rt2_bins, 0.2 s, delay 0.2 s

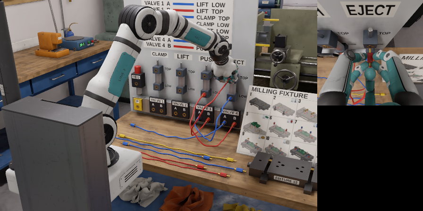R 770 -192 285, 63 0 -78, -63 -59 -51, 22, tips 0 -25 147, 23 -7 147, 7 8 145, 12 -17 93, -9 -4 144. Base. Camera -719 -664 799, 81 45 -38, 47 -88 -3

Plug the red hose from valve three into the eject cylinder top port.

0 129 128 126 128 128 128 244 128 128 128 128 128 128 128 128 128 128 128 128 128 128 128 128 128 128
